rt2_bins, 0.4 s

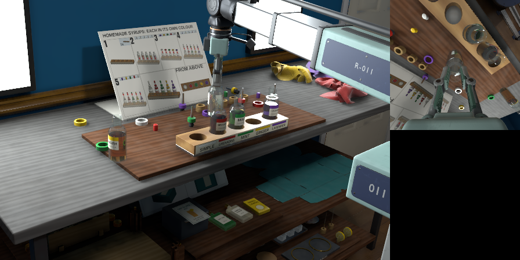R -50 -724 172, 0 0 -100, 72 70 0, 24. Base. Camera 900 277 588, -60 -69 -39, -77 64 5

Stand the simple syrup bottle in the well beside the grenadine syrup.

0 129 128 134 128 128 142 255 128 128 128
